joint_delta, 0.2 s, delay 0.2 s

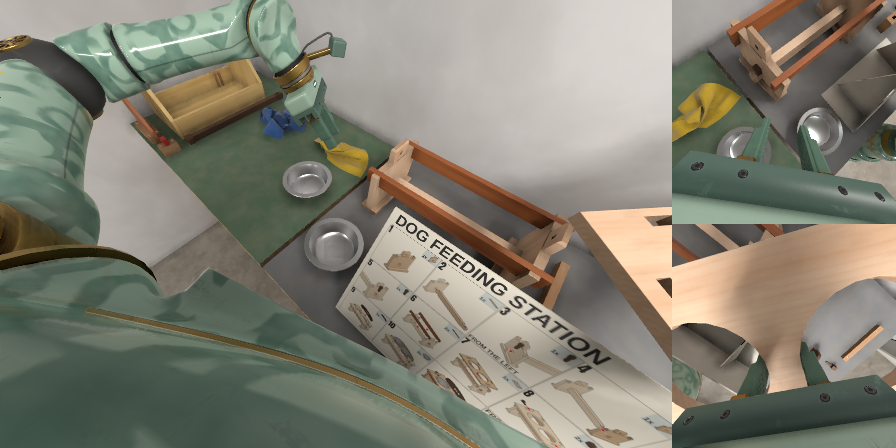R joints 94 77 -69 106 -131 134 -51, 409 -413 321, 0 9 -100, 53 -85 -7, 39. L joints 94 59 -84 103 -100 82 -52, 504 220 263, 14 -45 -88, -94 -33 2, 38. Torso joints 351. Base. Camera 124 29 573, 48 23 -84, 43 -90 0

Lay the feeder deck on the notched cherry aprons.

R541446506554526540423490 L499501500500500499500500 B500500500
